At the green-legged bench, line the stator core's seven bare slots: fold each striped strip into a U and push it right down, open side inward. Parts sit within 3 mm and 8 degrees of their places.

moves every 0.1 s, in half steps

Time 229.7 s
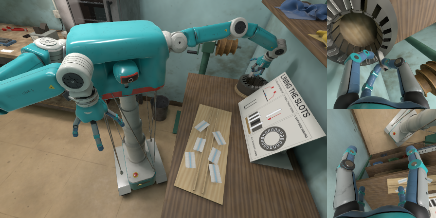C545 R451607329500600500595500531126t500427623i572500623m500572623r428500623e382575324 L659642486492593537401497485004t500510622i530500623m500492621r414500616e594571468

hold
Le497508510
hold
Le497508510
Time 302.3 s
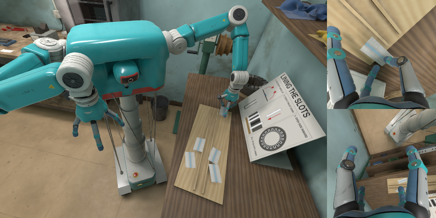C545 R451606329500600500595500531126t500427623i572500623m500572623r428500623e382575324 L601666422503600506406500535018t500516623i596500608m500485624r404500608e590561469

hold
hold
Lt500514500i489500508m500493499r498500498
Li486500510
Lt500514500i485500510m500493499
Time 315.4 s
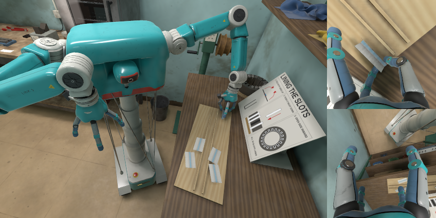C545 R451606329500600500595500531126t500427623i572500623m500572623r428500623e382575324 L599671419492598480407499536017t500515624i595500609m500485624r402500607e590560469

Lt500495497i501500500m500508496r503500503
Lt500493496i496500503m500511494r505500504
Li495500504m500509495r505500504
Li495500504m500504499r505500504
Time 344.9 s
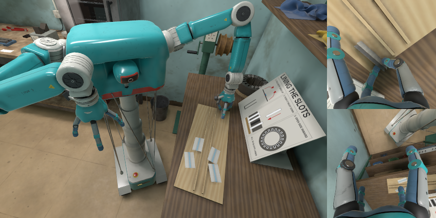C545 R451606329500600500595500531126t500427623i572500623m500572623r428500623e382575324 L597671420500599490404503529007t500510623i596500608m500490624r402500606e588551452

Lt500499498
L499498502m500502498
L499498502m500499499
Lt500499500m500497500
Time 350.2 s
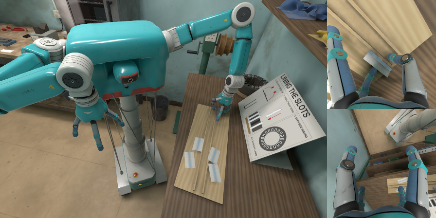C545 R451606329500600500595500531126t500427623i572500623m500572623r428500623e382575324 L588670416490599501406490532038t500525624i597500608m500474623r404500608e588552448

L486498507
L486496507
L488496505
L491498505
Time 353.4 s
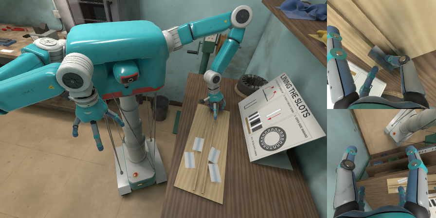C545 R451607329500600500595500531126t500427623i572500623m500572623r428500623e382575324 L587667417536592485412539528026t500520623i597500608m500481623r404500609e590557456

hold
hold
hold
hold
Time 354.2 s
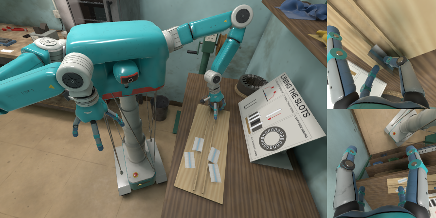C545 R451606329500600500595500531126t500427623i572500623m500572623r428500623e382575324 L587668417536592485412538528017t500515623i597500608m500485623r404500609e590556455

L500498503500498500500t500495500m500505500
Lt500495500m500505500
Lt500495500m500506500
Lt500495500m500506500
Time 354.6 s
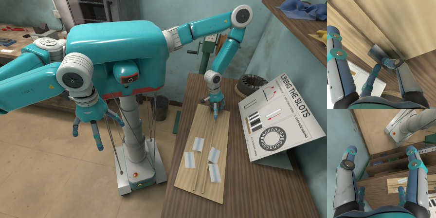C545 R451606329500600500595500531126t500427623i572500623m500572623r428500623e382575324 L587668417536592485412538528005t500509623i597500608m500490624r404500609e590556455

Lt500495500m500506500
Lt500495500m500506499
Lt500498499m500505498
L500496500t500495496i497500503m500509494r502500502
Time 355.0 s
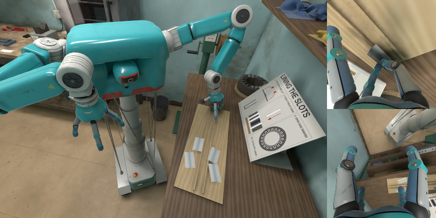C545 R451606329500600500595500531126t500427623i572500623m500572623r428500623e382575324 L587668417536592485412538528000t500506623i596500608m500494624r404500609e590556455

Lt500492494i495500504m500514491r505500504
Lt500491495i495500504
L502494501i495500504m500512493r505500504
L506490499i495500504r505500504
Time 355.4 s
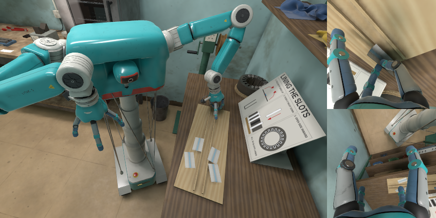C545 R451606329500600500595500531126t500427623i572500623m500572623r428500623e382575324 L588667417536592485412538528000t500505623i591500613m500495623r409500613e590556456

L515490494t500492495i495500504r505500504
L525494492500500503500i494500504r506500504
L529500490502500507500i494500504r506500504
L529502490
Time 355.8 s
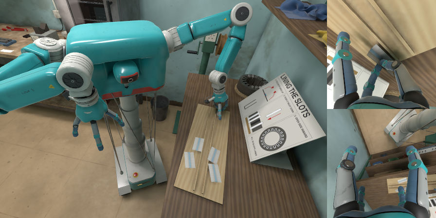C545 R451606329500600500595500531126t500427623i572500623m500572623r428500623e382575324 L593667415533593486411536528000t500505622i584500618m500495623r416500618e589554457

L521504494i495500503r504500502
L511504499
hold
L500498500500502500500i498500501r503500502
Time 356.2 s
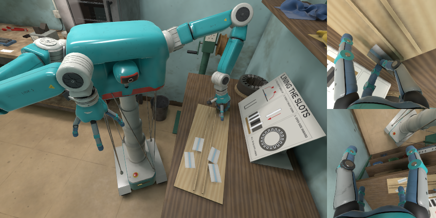C545 R451606329500600500595500531126t500427623i572500623m500572623r428500623e382575324 L595668414533594486411535528000t500505622i580500620m500495623r420500620e589554455

L500496500
hold
Li498500501r501500500
Lr499500499
hold
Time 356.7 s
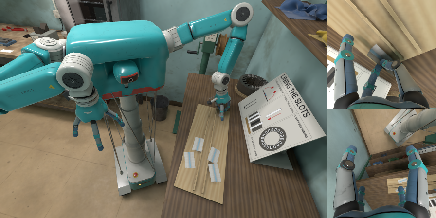C545 R451606329500600500595500531126t500427623i572500623m500572623r428500623e382575324 L595668414533594486411535529000t500505622i579500621m500495623r422500621e589554455

Lr501500500e495490478
Le490480458
Li499500500r503500501e488478451
L500498503502498501500e487480453
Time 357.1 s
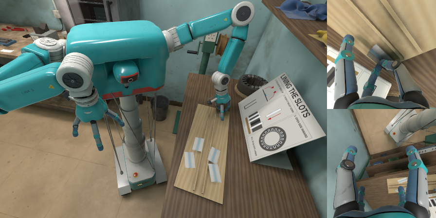C545 R451606329500600500595500531126t500427623i572500623m500572623r428500623e382575324 L595667414533593486411535529000t500505622i578500621m500495623r423500621e588551448

Le492488470
L500496503500500500500i498500501
hold
L499498502
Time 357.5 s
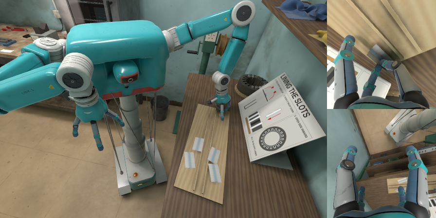C545 R451606329500600500595500531126t500427623i572500623m500572623r428500623e382575324 L595667414532594487411535529000t500505622i576500622m500495623r424500622e586549444

hold
hold
L499502502
L499506502
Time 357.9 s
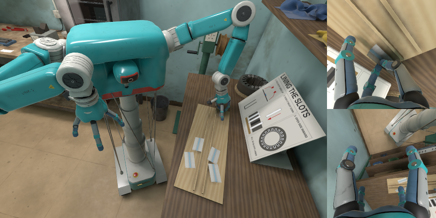C545 R451606329500600500595500531126t500427623i572500623m500572623r428500623e382575324 L595668414532594487411535529000t500505622i575500622m500495623r424500622e587550444

L502506501e507514511
L502504501e507514516
L502504501
L503502500
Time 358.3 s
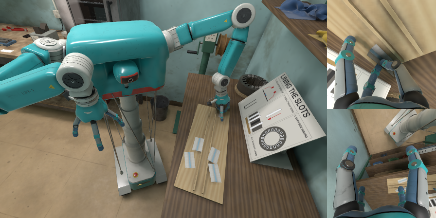C545 R451606329500600500595500531126t500427623i572500623m500572623r428500623e382575324 L595670414532594487411535529000t500505622i575500622m500495623r424500622e588552446

L504502498
L504504498
L503504500
L502504501
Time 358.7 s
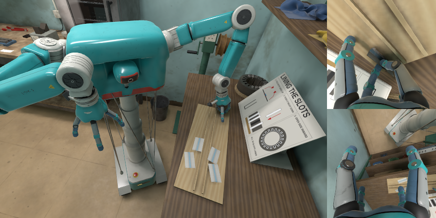C545 R451606329500600500595500531126t500427623i572500623m500572623r428500623e382575324 L596671414532594487411535529000t500504622i575500622m500495623r424500622e588553445

hold
hold
hold
hold
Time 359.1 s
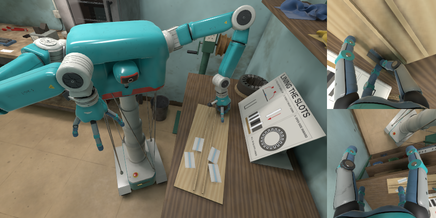C545 R451606329500600500595500531126t500427623i572500623m500572623r428500623e382575324 L596671414532594487411535529000t500504622i575500622m500495623r424500622e588553445

hold
L499500502496500492500e500504484
L499500504496500486500e484494432
L500498503500500500500e475480424
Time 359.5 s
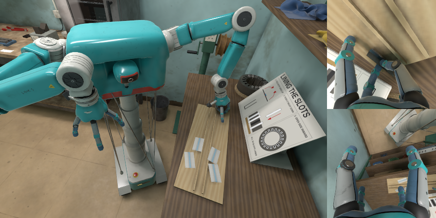C545 R451606329500600500595500531126t500427623i572500623m500572623r428500623e382575324 L596672414536592485412539528000t500504622i575500622m500495623r424500622e587553439

L503496500509500520500e478474458
L507496501512500533500
L509496502510500535500
L506494499508500528500e481490461
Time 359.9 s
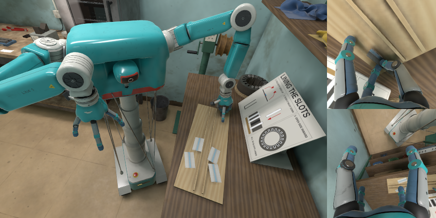C545 R451606329500600500595500531126t500427623i572500623m500572623r428500623e382575324 L597672414518598491407520530000t500504622i575500622m500495623r424500622e582548430

L501496496506500515500
hold
L500498503
hold
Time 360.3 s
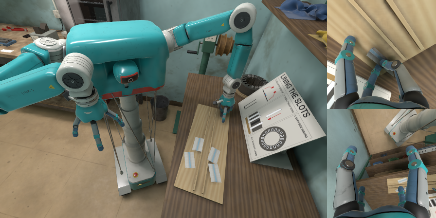C545 R451606329500600500595500531126t500427623i572500623m500572623r428500623e382575324 L597671413511599494406513531000t500504622i575500622m500495623r424500622e580547426

hold
hold
hold
hold
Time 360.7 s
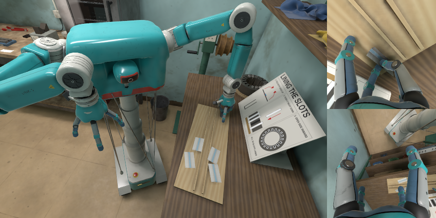C545 R451606329500600500595500531126t500427623i572500623m500572623r428500623e382575324 L597671413512599494406513531000t500504622i575500622m500495623r424500622e580547426

hold
Le509502520
L500498500497500500500
Le513504529
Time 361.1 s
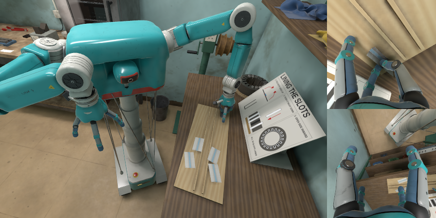C545 R451607329500600500595500531126t500427623i572500623m500572623r428500623e382575324 L597671413511599493406513531000t500504622i575500622m500495623r424500622e582547429

Le514506530
Le518510544
L500498500e524516562
Le527524574
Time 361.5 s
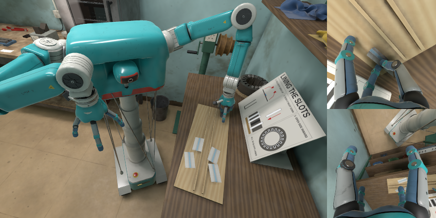C545 R451607329501600500595500531126t500427623i572500623m500572623r428500623e382575324 L597671413511599493406513531000t500504622i575500622m500495623r424500622e585549439

L500498500e526530579
Le521536575
Le514532561
hold
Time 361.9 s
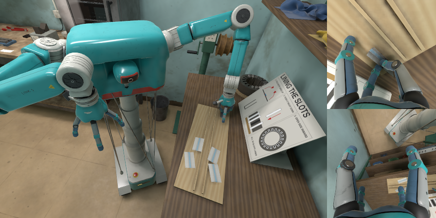C545 R451607329500600500595500531126t500427623i572500623m500572623r428500623e382575324 L597671413511599493406513530000t500504622i575500622m500495623r424500622e590556454

hold
hold
L500498500504502511500t500494497m500510494
L504498501509504520500t500498499m500504498e497492472
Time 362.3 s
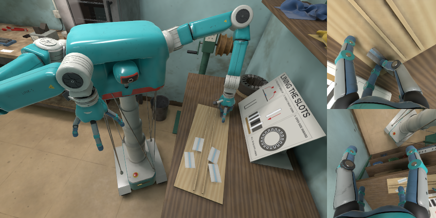C545 R451606329501600500595500531126t500427623i572500623m500572623r428500623e382575324 L597671414508600495405509531000t500504622i575500622m500495623r424500622e590556454

L506498499509502523500t500501500m500499500e498498467
L506498499506500524500t500502500m500498500e495494459
L503496500504500517500t500503500m500497500e494494464
Lt500503500m500497500
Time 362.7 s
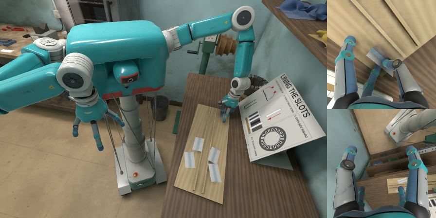C545 R451607329500600500595500531126t500427623i572500623m500572623r428500623e382575324 L598671413492600500406493532001t500507623i575500622m500493623r424500622e589555447

hold
Li510500494m500497500r490500495
L500492500t500501500i512500494r488500494
L500486500i512500493r489500493
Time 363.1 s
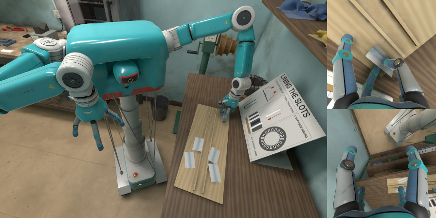C545 R451606329500600500595500531126t500427623i572500623m500572623r428500623e382575324 L598671413492600500406492532005t500509623i579500620m500490623r419500619e589554446

L500480500t500501501i511500492r490500493
L500478503i508500493r491500493
L501480511497500495500t500501500i509500492r493500494
L497484519494500492500r496500496
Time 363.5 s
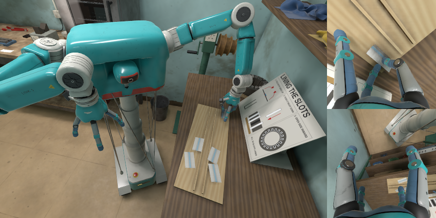C545 R451606329500600500595500531126t500427623i572500623m500572623r428500623e382575324 L598667414493600499406494532008t500510623i591500613m500489623r406500611e588552450

L496488523491500492500
L498492527489500494500i506500495r498500499
L499494520493500496500i503500497r499500500
L500496510i503500497
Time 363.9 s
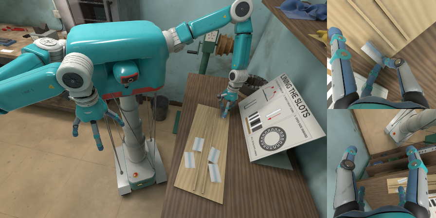C545 R451606329500600500595500531126t500427623i572500623m500572623r428500623e382575324 L598666418498600493405500533008t500511623i594500610m500489623r403500608e587548455

hold
Li503500497
hold
hold
Lt500512500i499500501m500493500r496500496
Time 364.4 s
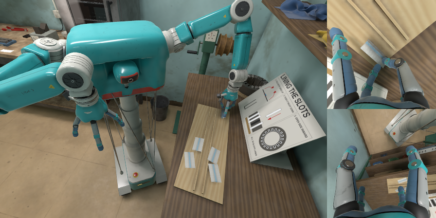C545 R451606329500600500595500531126t500427623i572500623m500572623r428500623e382575324 L598666419498600493405500532009t500511623i593500611m500489623r404500609e587548455

Li490500507
Lt500513500i492500506m500493499
Li485500509m500493499
Li484500508m500492500
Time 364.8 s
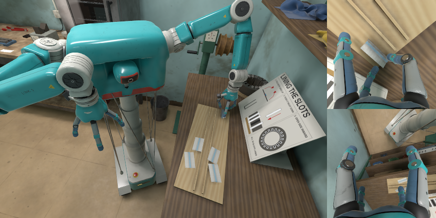C545 R451606329500600500595500531126t500427623i572500623m500572623r428500623e382575324 L598666419498600493405500533030t500525623i584500618m500482622r401500606e587548455

Li486500507m500492501
Li488500505m500494501
Li491500503
hold
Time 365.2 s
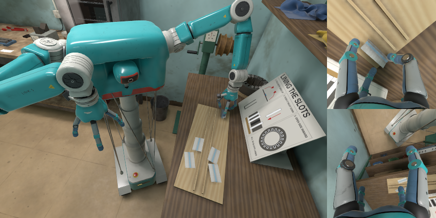C545 R451606329500600500595500531126t500427623i572500623m500572623r428500623e382575324 L598666419498600493405500533039t500526623i566500626m500474623r401500606e587548455

Li495500501
Li495500500
Li495500500
Li505500497
Li494500500
Li492500501
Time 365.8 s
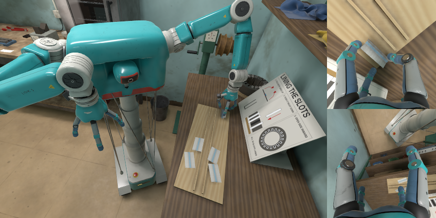C545 R451606329500600500595500531126t500427623i572500623m500572623r428500623e382575324 L598666419498600493405500533039t500526623i562500625m500474623r401500606e587548455

Li490500501
Li493500500
Li494500499
Li495500499
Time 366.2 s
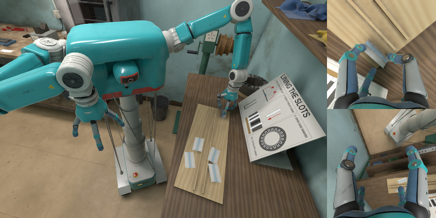C545 R451606329500600500595500531126t500427623i572500623m500572623r428500623e382575324 L598666419498600493405500533039t500526623i551500626m500474623r401500606e587548455

Li495500499
Li495500499
Li495500498
Li495500498
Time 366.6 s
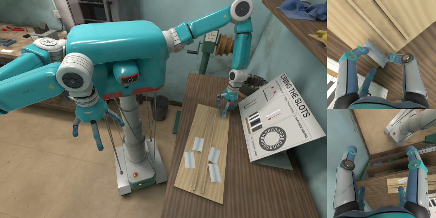C545 R451606329500600500595500531126t500427623i572500623m500572623r428500623e382575324 L598666419498600493405500533039t500526623i544500624m500474623r401500606e587548455

hold
hold
Le504508514
Le507516529
Le508520538
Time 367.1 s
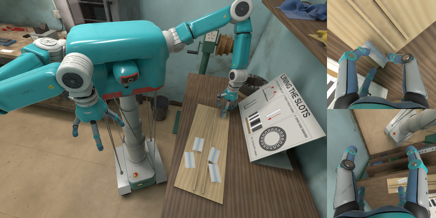C545 R451606329501600500595500531126t500427623i572500623m500572623r428500623e382575324 L598665419498600493405500532039t500526623i541500623m500474623r401500606e587550458

Le507522535
L500498500e505518528
Le503512515
hold
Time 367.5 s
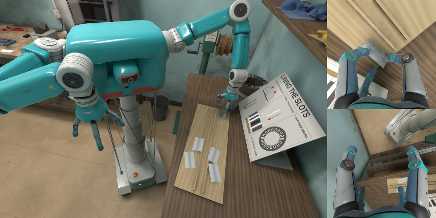C545 R451607329500600500595500531126t500427623i572500623m500572623r428500623e382575324 L598666419498600493405500532039t500526623i541500623m500474623r401500606e588553463

hold
L499498502
hold
L499500502r498500498
L498512509507502495500
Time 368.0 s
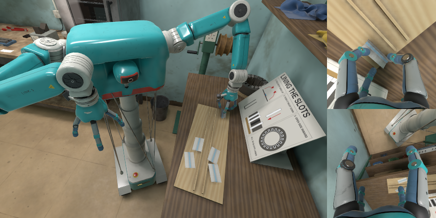C545 R451606329500600500595500531126t500427623i572500623m500572623r428500623e382575324 L598666419498600493405501533039t500526623i541500623m500474623r400500605e589553464

L500524516513504487500r498500498
L504522511520502485500e516616578
L504510501524500486500r499500499e513626560
L499504494525502489500e510600516
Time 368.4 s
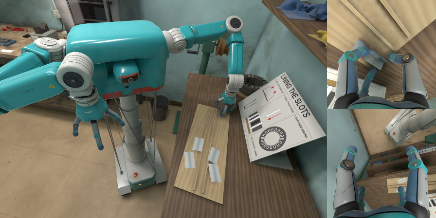C545 R451606329500600500595500531126t500427623i572500623m500572623r428500623e382575324 L599670421508599509406504534039t500526623i541500623m500474623r399500603e591573475

L498502496523502491500
L497500497515500494500
hold
hold
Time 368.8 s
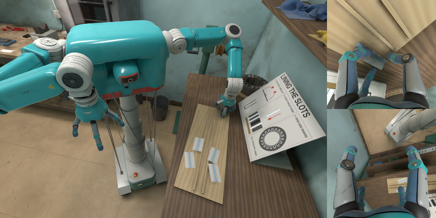C545 R451606329501600500595500531126t500427623i572500623m500572623r428500623e382575324 L598670420511598517406504535039t500526623i540500622m500474623r398500603e593582474

Li501500501
Lt500496501m500503500
Lm500503501
L501502506t500496501
